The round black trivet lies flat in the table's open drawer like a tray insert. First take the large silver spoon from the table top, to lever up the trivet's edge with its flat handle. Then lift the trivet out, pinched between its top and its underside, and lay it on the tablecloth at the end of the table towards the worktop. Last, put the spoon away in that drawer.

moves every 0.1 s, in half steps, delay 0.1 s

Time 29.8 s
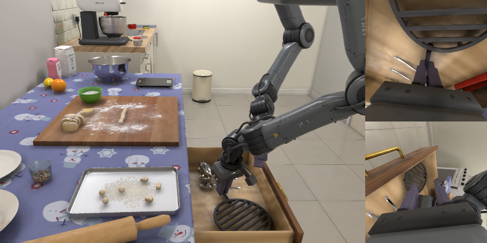C524 R562621443484554417500416446042e613535544 L534652447491597521411502455011e600544397

L499490498495500480500
L499490498497502481500
L500490498497502479500
L500492498498502477500
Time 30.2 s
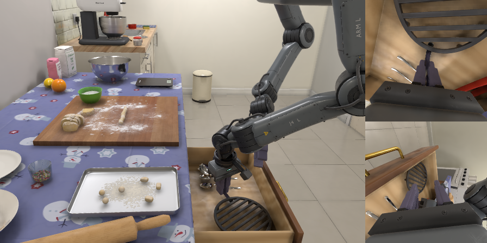C524 R562621443484554417500416446042e613535544 L534650446505598517411512456011e597546402

L498492500500502477500
L499492498502502478500
L500490498501502480500
L500490498501502482500
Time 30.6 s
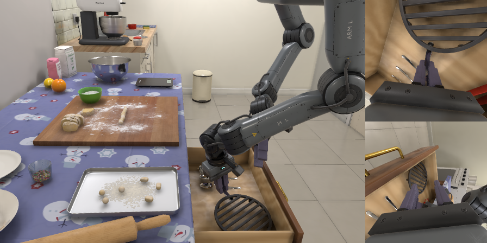C524 R562621443484554417500416446042e613535544 L534649446522596517414527457011e591548410

L502494499502502484500
L500496498501502490500
L500496498
L500496500500500498500
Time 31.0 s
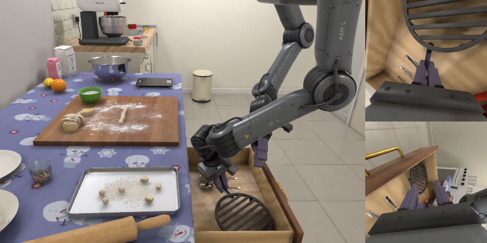C524 R562621443484554417500416446042e613535544 L535647446533593517417537459011e587548416

hold
hold
R491510496500502502500
R479522493500504502500
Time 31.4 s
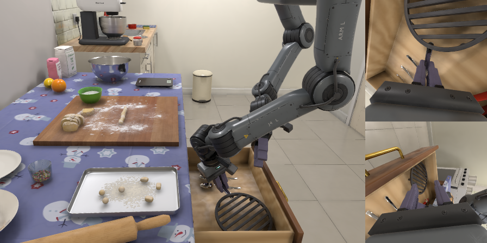C524 R562621443484554417500416446042e613535544 L535647446534592518417538459011e586548417

R464536487498506501500
R454550484497508503500
R459556483
R470558486500504502500
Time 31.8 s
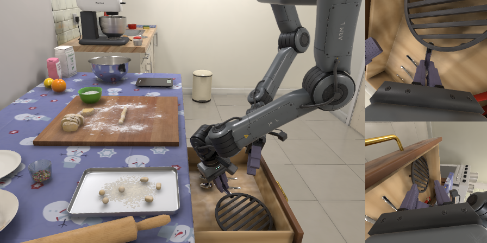C524 R555628441479552417499415447042e606540538 L535647446534593517417538459011e587548417

R483554487
R491548487
R492536482
R491524477
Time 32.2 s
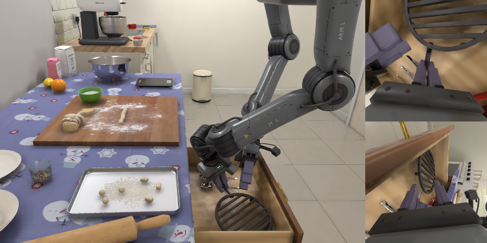C524 R550640438477551417499415448042e595545532 L535647446534593517417538459011e587548416

R492516473
R493512471
R493512471
R494510474
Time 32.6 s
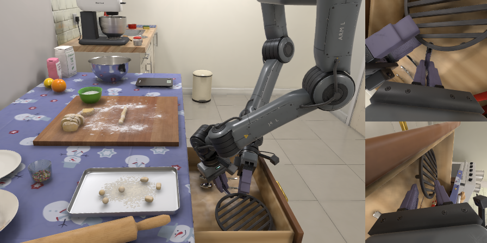C524 R548644432477551417499415447042e588546526 L535647446534593517417538459011e587548417

R495506480
R497504487
hold
hold
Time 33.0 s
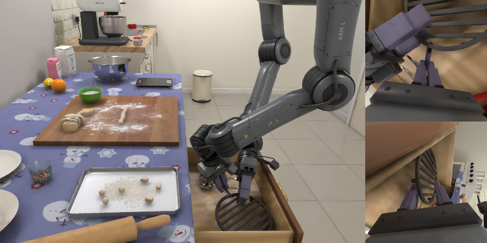C524 R547646427477551417499415447042e584547521 L535647446534593517417538459011e587548417

R500500500500500500460
R500500500500500500460
R500500500500500500460
hold
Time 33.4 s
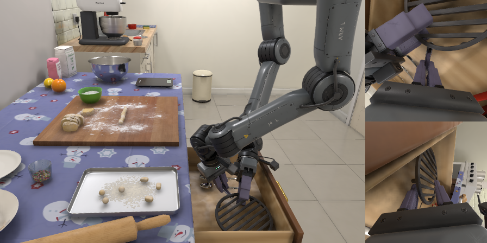C524 R547646427477551417499415447037e584547521 L535647446534592517417538459011e586548417

R500500498500500500470
hold
R500504502
hold
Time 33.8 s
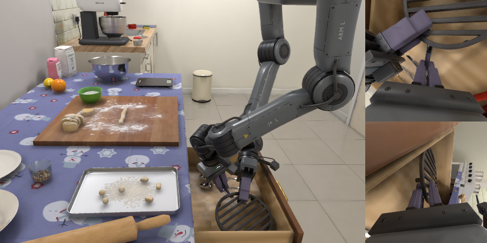C524 R547646427477550416500414449018e584547521 L534647446534592517417538458011e586548417

L500500500
hold
hold
Le508498510
Le514496518
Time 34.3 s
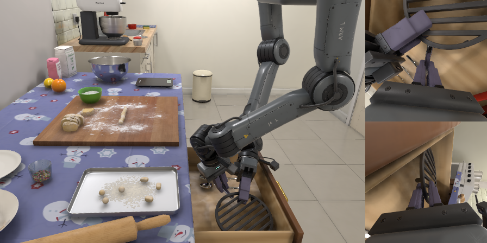C524 R547645427477549416500414449017e583547521 L535647446534592517417538459011e586548417

Le515496522
L500500500e515494522
Le513494522
Le510496519
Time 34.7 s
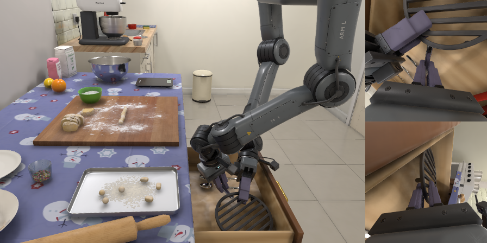C524 R547645427477549416500414449017e583547521 L535647445534592517417538459011e589548421

L500500502e508496517
R500502502505502497500 L499498506e503498513
R500496502 L495496513
R498484501501500496500 L489492520
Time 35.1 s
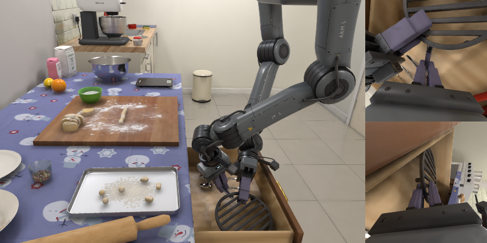C524 R547645427477549416500414450017e583547521 L534647446534592517417538459011e591547425

R496476499499502498500 L485484525
R494468499497502497500 L484470529
R497458497495502497500 L489454526
R495446495488502497500 L494436517
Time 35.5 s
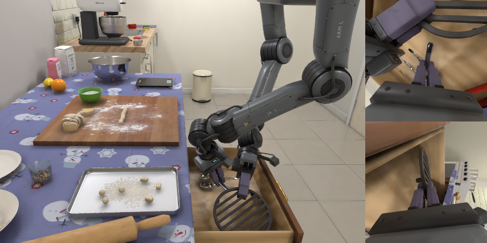C524 R546640427476546414499412453012e587546524 L532643451534593517417538459011e590547426

R497438495484504496500 L496422507
R494430499482504497500 L497414503
R496426499478504498500 L499412504
R498432501478502498500 L500418502
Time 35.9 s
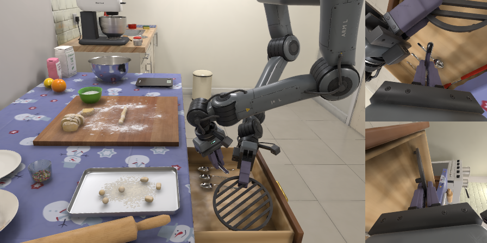C524 R545627426476539411495408461012e595544527 L530627453534593517417538458011e596545428

R500442502480502499500 L498430500e514496495
R498456501484502500500 L500450500e508498494
R498470500490502499500 L500468500e505498497
R498484500494500500500 L500484500e502500500
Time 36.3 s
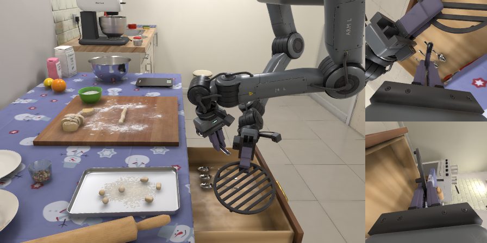C524 R545615427474527407494404474012e599543530 L530611454534593517417538458011e599544427

Le500500502
R498498500496500501500
hold
hold
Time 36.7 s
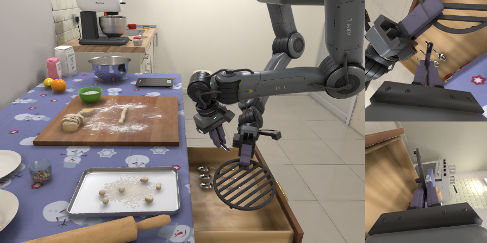C524 R545613427474525407493403476012e600543531 L530609454534592517417538459011e600544427

hold
R500498500
B500497503
B499486512
B497471525
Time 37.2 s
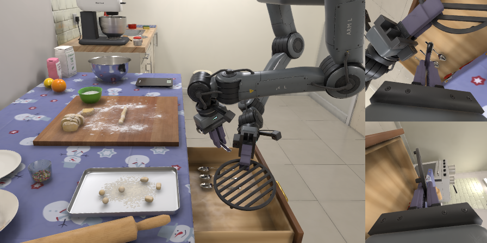C524 R545613427475525406494403476012e599543531 L531609454534592517418538458011e600544428

B497458538
B497448546
B497444550
B497447548
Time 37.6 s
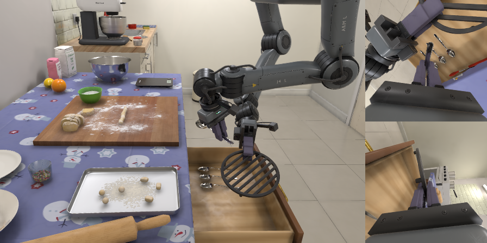C524 R551613443486525404497403475012e593543550 L533610468531592522423538448011e604544447

L498500500 B497455542
R500496494496500501500 B497466531
B498480518
hold
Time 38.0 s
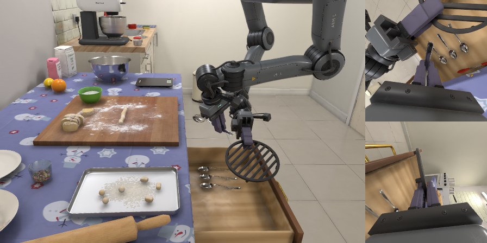C524 R554613459497525403500403475012e583543571 L534610482529592525430538440011e607544471

hold
hold
hold
hold
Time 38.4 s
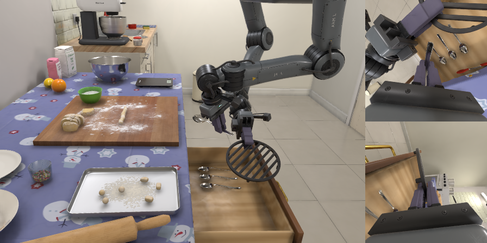C524 R555613458498524403500403476012e582543573 L534610481529592525430538440011e607544473

hold
hold
hold
hold
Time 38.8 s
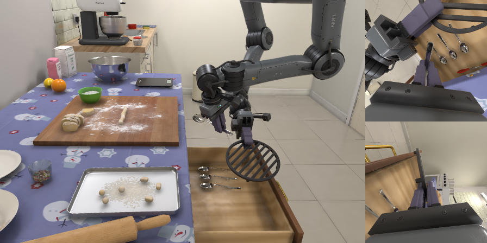C524 R555613459498524403500403476012e582543573 L534610481529592525430538440011e607544473

R497496512498504500500 L494492499
R495492528498508501500 L487484495500498500500
R493488552498514501500 L476472490
R488484573498518500500 L469462486498496501500
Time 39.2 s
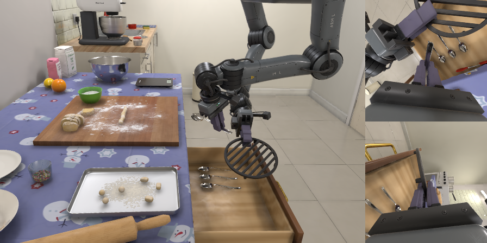C524 R554612463493525403499403475012e585542575 L532607481529592525430538439011e607544473

R485478591500524502500 L468458473496492501500
R484476601500528502500 L472464458495488503500
R485474606500530502500 L483480438493482504500
R481474607500530502500 L497496423491476504500
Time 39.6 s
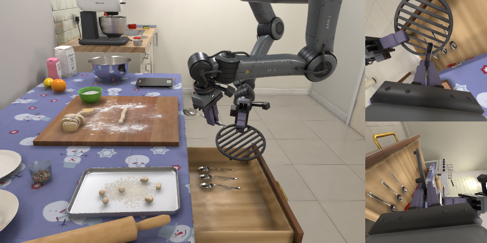C524 R551608484475526407495403474012e597533586 L526599473525594524435535433011e602545471

R479476606500528502500 L511510418488472505500
R474476603497526503500 L523522425488470505500
R463478598497526503500 L536530441486470507500
R449482594500526502500 L542536455486468507500
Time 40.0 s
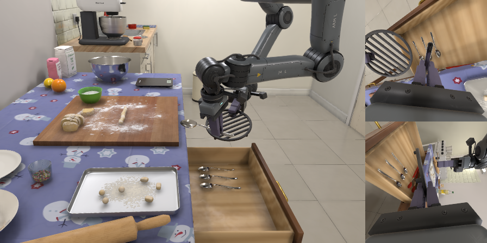C524 R546603507455526414491404475012e607522595 L529602456517596521450526417011e606545469

R436482589500524502500 L548538467486468507500
R426482586500522502500 L550538476486466507500
R421484585499520504500 L549540479486466507500
R421484583499520504500 L545544478486468507500
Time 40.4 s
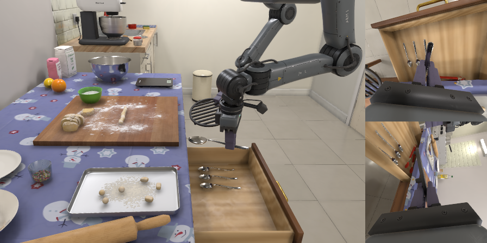C524 R531599527441527424487404476012e611516598 L539611450508599513472515405011e618541470

R421484583499520504500 L536548478486470505500
R423484582499522504500 L530550481488472505500
R421484583500522502500 L520550485490476506500
R422484585500520502500 L513546489491480504500
